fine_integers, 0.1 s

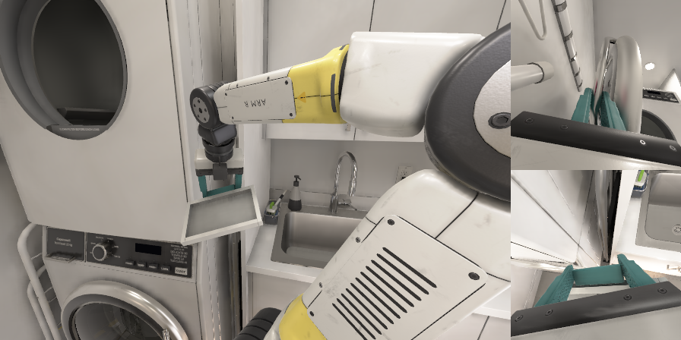R 405 -226 1248, 45 -17 -88, -37 -93 -1, 78. L 484 726 1516, 52 -31 80, -54 -84 2, 18. Head -32 15. Camera -58 -48 1450, 81 -52 -27, -53 -85 0
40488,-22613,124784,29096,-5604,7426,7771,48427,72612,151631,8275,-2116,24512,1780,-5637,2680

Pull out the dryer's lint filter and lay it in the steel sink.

39804,-27446,122374,29181,-5721,7357,6791,48215,72807,151804,8088,-2028,24631,46,-5629,2676
